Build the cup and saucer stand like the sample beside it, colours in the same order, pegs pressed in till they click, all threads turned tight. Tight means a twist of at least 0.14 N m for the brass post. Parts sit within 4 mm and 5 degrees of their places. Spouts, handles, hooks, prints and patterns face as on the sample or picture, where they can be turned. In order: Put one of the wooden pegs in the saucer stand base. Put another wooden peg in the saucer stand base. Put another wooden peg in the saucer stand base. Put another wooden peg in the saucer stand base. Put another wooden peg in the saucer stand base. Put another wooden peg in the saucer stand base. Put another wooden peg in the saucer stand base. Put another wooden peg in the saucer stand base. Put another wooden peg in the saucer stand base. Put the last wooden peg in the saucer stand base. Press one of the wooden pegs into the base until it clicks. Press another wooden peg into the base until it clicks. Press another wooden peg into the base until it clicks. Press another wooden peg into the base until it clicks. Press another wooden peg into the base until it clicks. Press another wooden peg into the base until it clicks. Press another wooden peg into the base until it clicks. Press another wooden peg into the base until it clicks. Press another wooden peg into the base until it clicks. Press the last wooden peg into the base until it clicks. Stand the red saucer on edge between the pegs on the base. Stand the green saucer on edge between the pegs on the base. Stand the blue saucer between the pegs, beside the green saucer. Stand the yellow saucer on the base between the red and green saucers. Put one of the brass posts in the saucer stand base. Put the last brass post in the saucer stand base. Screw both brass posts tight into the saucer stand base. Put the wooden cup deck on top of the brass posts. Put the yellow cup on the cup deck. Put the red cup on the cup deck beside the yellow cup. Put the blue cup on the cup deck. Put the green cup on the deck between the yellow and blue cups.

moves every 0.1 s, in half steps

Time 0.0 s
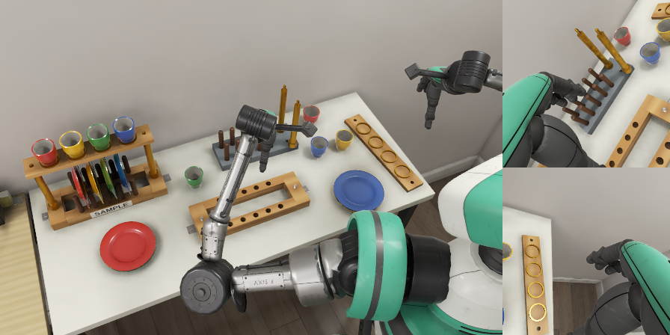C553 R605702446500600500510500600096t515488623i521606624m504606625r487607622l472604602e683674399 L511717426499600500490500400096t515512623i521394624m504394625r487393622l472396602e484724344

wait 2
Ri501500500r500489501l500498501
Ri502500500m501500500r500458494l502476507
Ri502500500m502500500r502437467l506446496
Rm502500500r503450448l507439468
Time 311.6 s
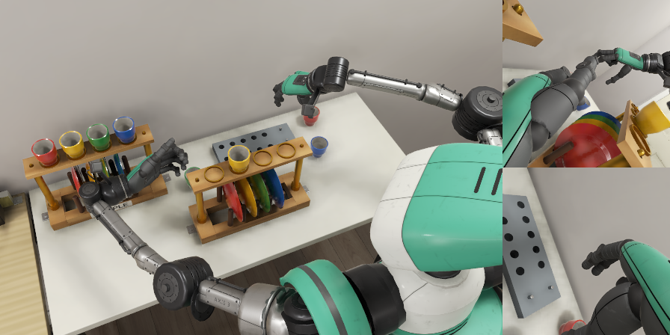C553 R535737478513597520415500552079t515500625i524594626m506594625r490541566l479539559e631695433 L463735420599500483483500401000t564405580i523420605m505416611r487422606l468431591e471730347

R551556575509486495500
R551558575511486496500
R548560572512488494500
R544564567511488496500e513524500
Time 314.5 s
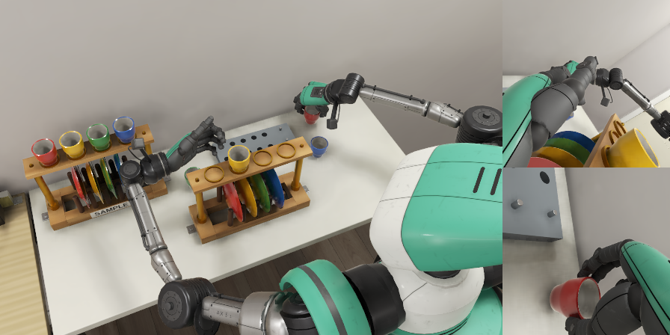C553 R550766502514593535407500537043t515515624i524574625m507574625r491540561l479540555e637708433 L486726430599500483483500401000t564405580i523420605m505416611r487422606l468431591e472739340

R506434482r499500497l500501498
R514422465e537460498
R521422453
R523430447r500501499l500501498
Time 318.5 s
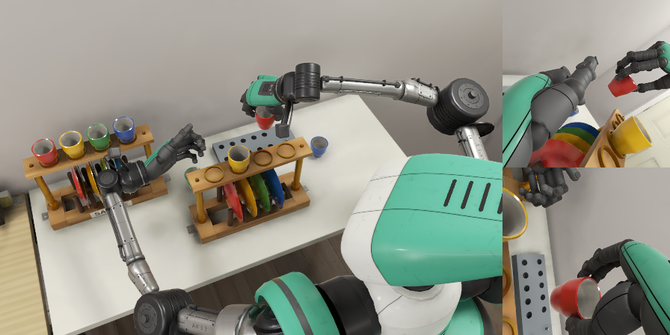C553 R511710445514593535407500536043t515515624i524574626m507574625r490542556l478542551e609679424 L474726424599500484484500401000t564405580i523420605m505416611r487422606l468431591e461739334

R439450428e434462472
R438452430
R438450430
R436462426
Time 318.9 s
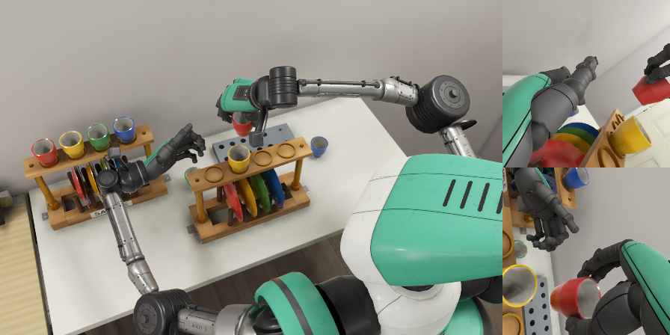C553 R497699429514593535407500536043t515516624i524574626m507574625r490542556l478542551e595672417 L474726424599500484484500401000t564405580i523420605m505416611r487422606l468431591e461739334

R436474426e433474453
R440508431e443472453
R450542441e456488466
R466562462e473510486
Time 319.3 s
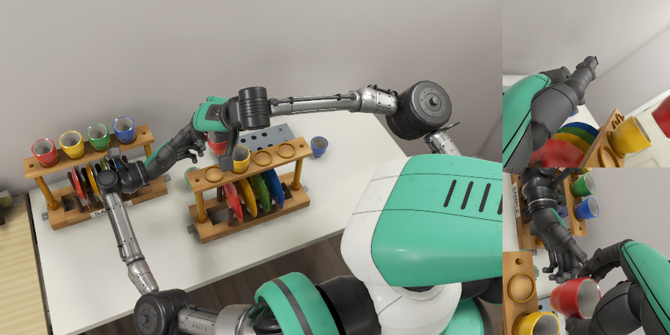C553 R484700414514593535407500537043t515516624i524574626m507574625r490542556l478542551e582668408 L474725424599500484484501401000t564405580i523420605m505416611r487422606l468431591e461739334

R483566482
R495558494
R500546500
R501524498
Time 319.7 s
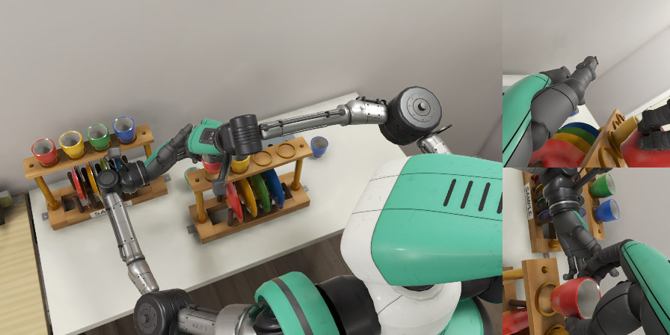C553 R482712412514593535407500536043t515516624i524574626m507574625r490542556l478542551e580672409 L474726424599500484484500401000t564405580i523420605m505416611r487422606l468431591e461739334

R501508498500502500500
hold
R500498500
hold
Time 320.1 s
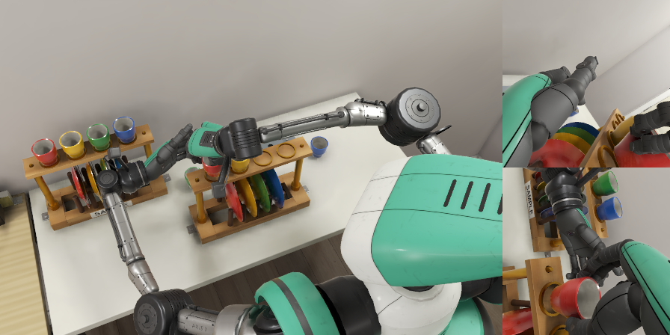C553 R482713411514593535407500537043t515516624i524574626m507574625r490542556l478542551e580673409 L474726424599500484484500401000t564405580i523420605m505416611r487422606l468431591e461739334

R500506500
R500514500502500501500
R500516500
R500512500
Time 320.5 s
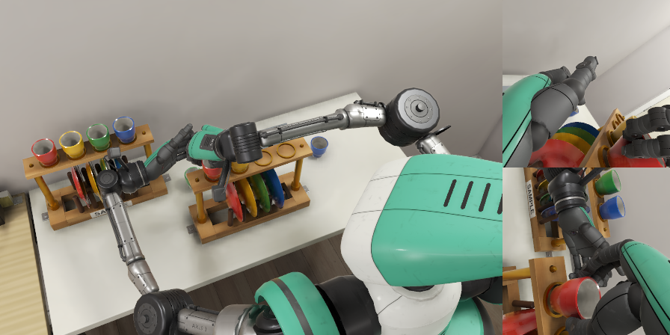C553 R482716412514592536407499537043t515516624i524574626m507574625r490542556l478542551e580674410 L474726424599500484484500401000t564405580i523420605m505416611r487422606l468431591e461739334

R500510500
R500508500
hold
hold
hold
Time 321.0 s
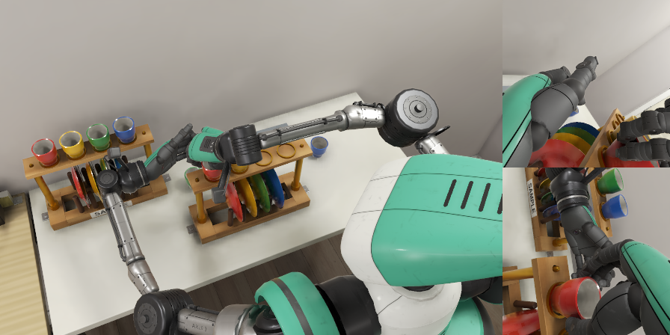C553 R482717412514592536407499537043t515516624i524574626m507574625r490542556l478542551e580674410 L474726424599500484484500401000t564405580i523420605m505416611r487422606l468431591e461739334

Rt500505500i500497500m500498500 L481516473
Rt500501500i500499500m500499500 L462534445
Rt500499500i500501500m500501500 L448548427
R500496497t500499500i500502500m500502500 L445550420
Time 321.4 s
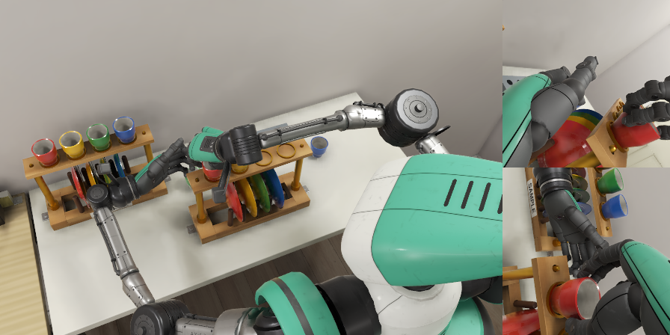C553 R482717412514592536407499537046t515514625i524575626m507575626r490542556l478542551e580674410 L468732414599500484484500401000t564405580i523420605m505416611r487422606l468431591e460740327

R501494498t500498500i500503500m500503500 L445550420
R502490501t500497500i500503500m500503500 L449546425
R502480501t500492500i500510500m500509500r500499504l500499503 L456540439
R500470500t500488500i500514500m500514500 L467530452
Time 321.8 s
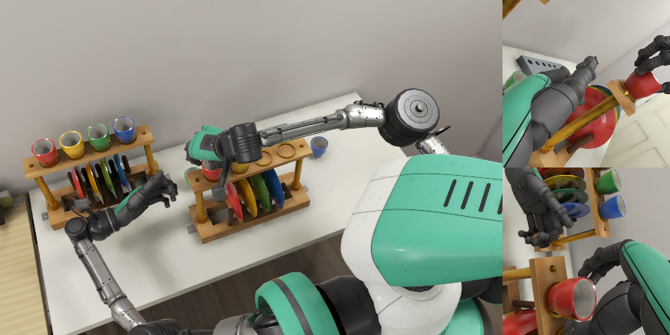C553 R482716412514592536407499537051t515512625i524578626m507578626r490542556l478542551e580674410 L458741400599500484484500401000t564405580i523420605m505416611r487422606l468431591e459741319

R501456498t500487500i500515500m500515500r500497504l501498506e499478489 L482516474
R506450502t500493499i500509499r500499505e503474490 L495506491
R530456523497500500500l500500503
R559472548493500502500r500501503l500500502
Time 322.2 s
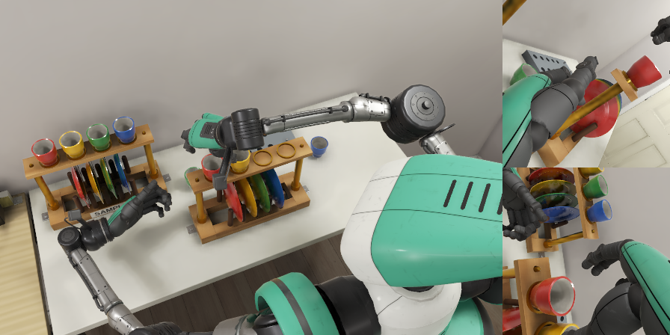C553 R484706413514593535407500537080t515499624i524594625m507594626r490540563l479539557e582670409 L455744395599500484484500401000t564405580i523420605m505416611r487422606l468431591e458741318

R578496565490500503500r500500502l500500502
R583516572489500504500r500500502e591520552
R583528569489500504500e595528548
R582530568490500503500e593532539
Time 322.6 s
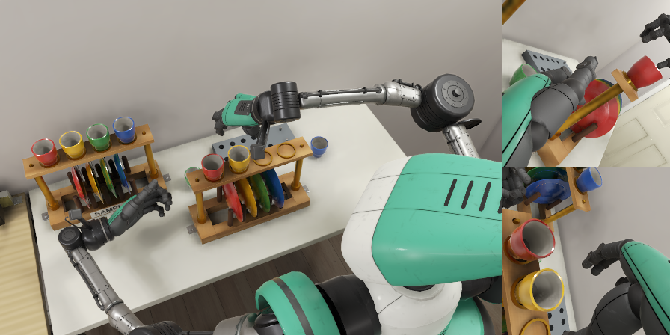C553 R498707425511595529407499537080t515499624i524595625m507594626r490540566l478539559e601674420 L455744396599500484484500401000t564405580i523420605m505416611r487422606l468431591e458741318

R583532566490500503500e592534531
R582534568490500503500e591534522 Le496496495
R582534568490500503500e586538516
R582532568490500503500e584536509
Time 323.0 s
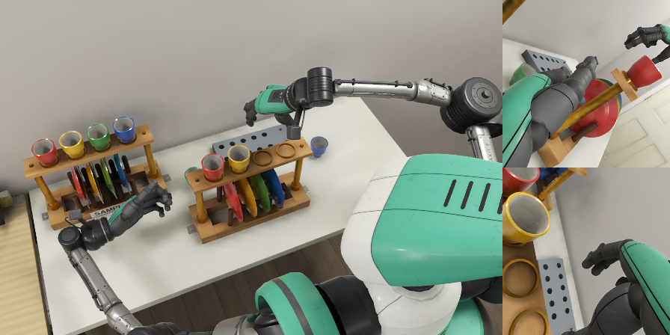C553 R515714439508597523407499537080t515499624i524595625m507594626r490540566l478539559e620681425 L455744396599500484484500401000t564405580i523420605m505416611r487422606l468431591e458740317

R582532568490500503500e582534502
R582532568490500503500e578534497
R582534568490500503500e570534494
R580542567490500503500e566534490
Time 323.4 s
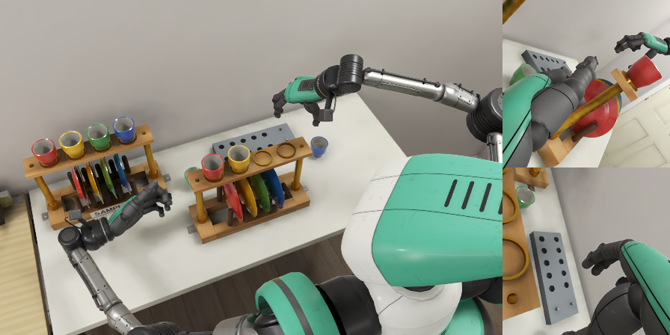C553 R534722455506599515407500537080t515499624i524595625m507594626r490540566l479539559e637689425 L455744396599500484484500401000t564405580i523420605m505416611r487422606l468431591e458740317

R575548563492500504500
R569560558492500504500
R561576549489500504500
R547588541489500504500
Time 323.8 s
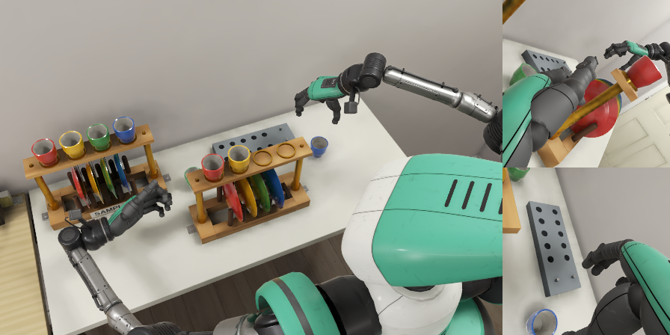C553 R549735467503600508407500537080t515499624i524595625m507594626r490540566l478539559e647696423 L455744396599500484484500401000t564405580i523420605m505416611r487422606l468431591e458740317

R532598527490500503500
R519602517492502501500e508532496
R511594509493500502500e501528498
R505578504495500504500e497526500
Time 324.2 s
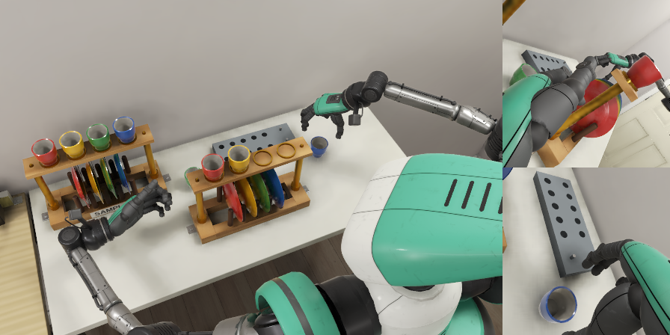C553 R554753471501600502407500537080t515499624i524595625m507594626r490540566l478539559e650704422 L455744396599500484484500401000t564405580i523420605m505416611r487422606l468431591e458740317

R500546500
R500516500
hold
hold
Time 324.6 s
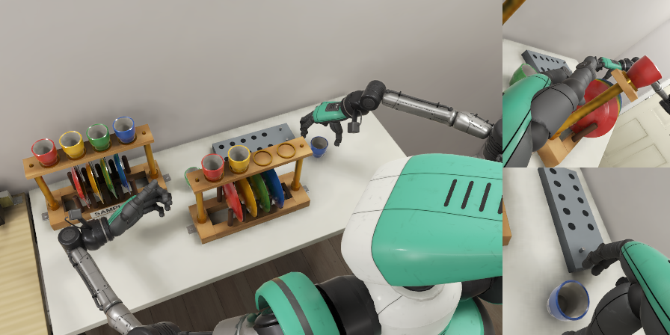C553 R554761471500600500407500537080t515499624i524595625m507594626r490540566l479539559e650706422 L455744396599500484484500401000t564405580i523420605m505416611r487422606l468431591e458740317

R500518497t500505500i499496500m500498499
R500536497t500511500i499491500m500492499
R500540497t500515501i500487500m500488500
R498528499t500514500i500487500m500488500
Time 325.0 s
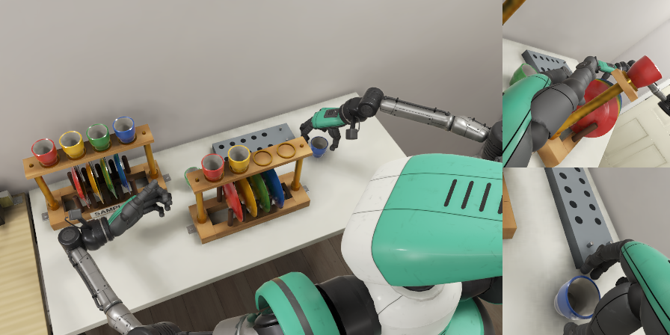C553 R554767471500600500407500537062t515509624i524586625m507587625r490540566l479539559e649708422 L455744396599500484484500401000t564405580i523420605m505416611r487422606l468431591e458740317

R500514500t500512500i500488500m500488500
Rt500509500i500489500m500488500
Rt501500500i500499500m500499500
Rt501504499i500499499m500501499r500501498l500500499
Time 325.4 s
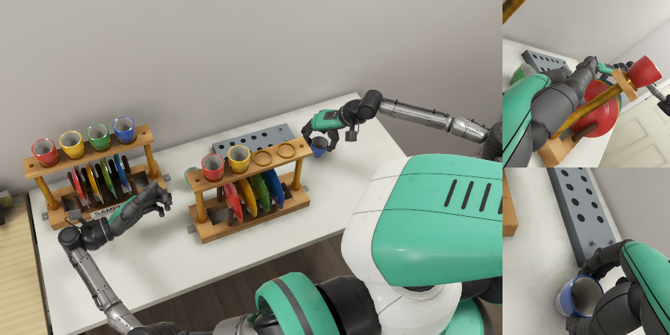C553 R554769471500600500407500537046t515516624i524576625m507577625r490540566l478539559e649709422 L455744396599500484484500401000t564405580i523420605m505416611r487422606l468431591e458740317

Rt501508499r500500497l501500497
Rt500509499i499495500m500496499r500500497
Rt500507499r500500497
Ri499493500m499495500r500500497l500500498
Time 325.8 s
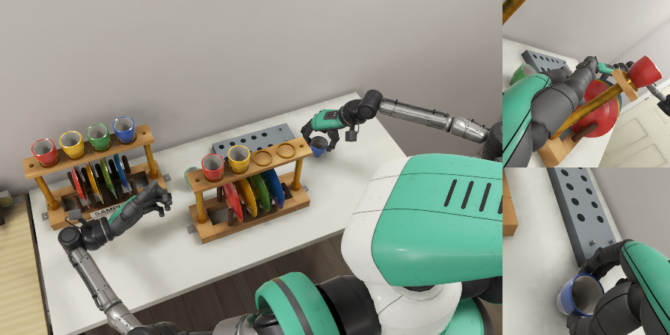C553 R554769471500600500407500537044t515518624i524577626m507577625r490540562l479539556e649709422 L455744396599500484484500401000t564405580i523420605m505416611r487422606l468431591e458740317

R500490500r500500497l500500498
R500478500t501508499i500495499r500500497l500501498
R500464497m500497499r500501497l500501498
R500452497
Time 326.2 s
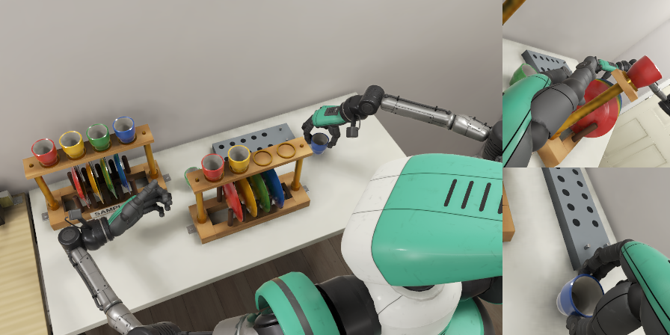C553 R554765471500600500407500537044t515517624i524576625m506576625r490540559l479540554e649708422 L455744396599500484484500401000t564405580i523420605m505416611r487422606l468431591e458740317

R500430497r500501498l500501498
R500408500e502464501
R501398498e502460501
R498396496t500508499r499501499l500501499e495462504
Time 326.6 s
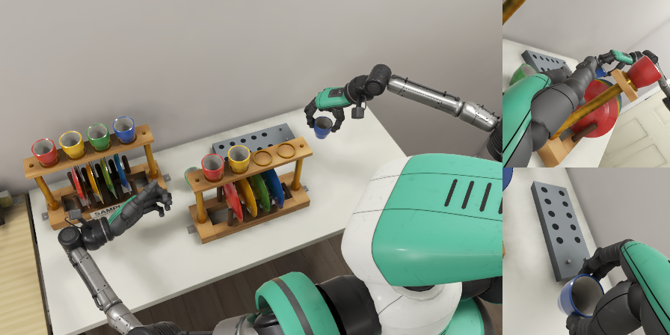C553 R554745471500600501407500537044t515517624i524576625m506576625r490541557l478541552e650701422 L455744396599500484484500401000t564405580i523420605m505416611r487422606l468431591e458740317

R493400487e492466504
R484400478e486464505
R474408462e485466503
R465414450e482466504
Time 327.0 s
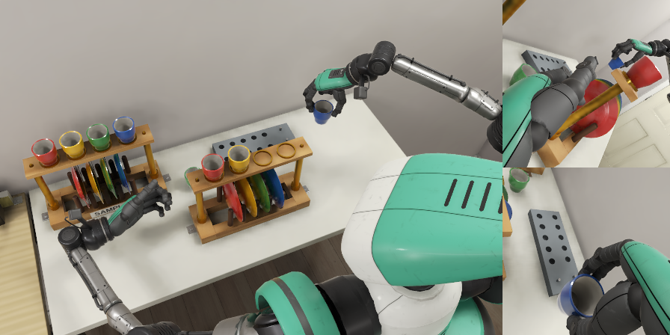C553 R550725465500600501407500537044t515517624i524576625m506576625r490542556l478542551e648694422 L455744396599500484484500401000t564405580i523420605m505416611r487422606l468431591e458740317

R458428440
R451442432
R446454426
R444464422
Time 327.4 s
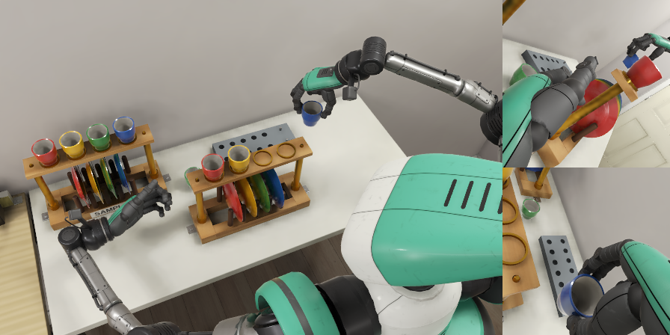C553 R539714450500600501407500537044t515517624i524576625m506576625r490542556l478542551e643688424 L455744396599500484484500401000t564405580i523420605m505416611r487422606l468431591e458740317

R443472420e464470505
R444476422
R449488428
R458500440
